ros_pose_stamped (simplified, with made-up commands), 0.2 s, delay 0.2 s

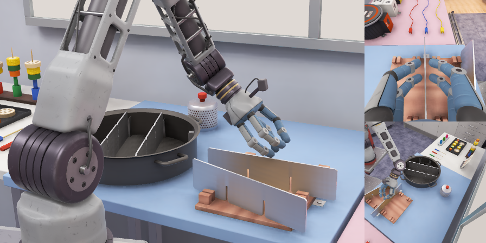R 676 -347 126, -18 -70 -69, -97 24 0, 15, tips 19 -15 146, 18 15 147, -18 15 146, -18 -15 146. Base. Camera -631 -463 656, 91 24 -34, 24 -97 -3
pose: {position: {x: 0.6758, y: -0.3467, z: 0.1262}, orientation: {x: 0.566, y: -0.724, z: 0.242, w: 0.313}}
gripper: {position: 0.0148}
thumb: {thumb_x: 0.0186, thumb_y: -0.0154, thumb_z: 0.1465}
index: {index_x: 0.0184, index_y: 0.0154, index_z: 0.1468}
middle: {middle_x: -0.0184, middle_y: 0.0155, middle_z: 0.1464}
ring: {ring_x: -0.0184, ring_y: -0.0148, ring_z: 0.1461}
base: {forward: 0.0000, left: 0.0000, turn_left: 0.000}

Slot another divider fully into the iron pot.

pose: {position: {x: 0.6760, y: -0.3477, z: 0.1212}, orientation: {x: 0.564, y: -0.725, z: 0.243, w: 0.313}}
gripper: {position: 0.0147}
thumb: {thumb_x: 0.0186, thumb_y: -0.0155, thumb_z: 0.1464}
index: {index_x: 0.0184, index_y: 0.0151, index_z: 0.1459}
middle: {middle_x: -0.0184, middle_y: 0.0151, middle_z: 0.1466}
ring: {ring_x: -0.0184, ring_y: -0.0151, ring_z: 0.1462}
base: {forward: 0.0000, left: -0.0002, turn_left: 0.000}
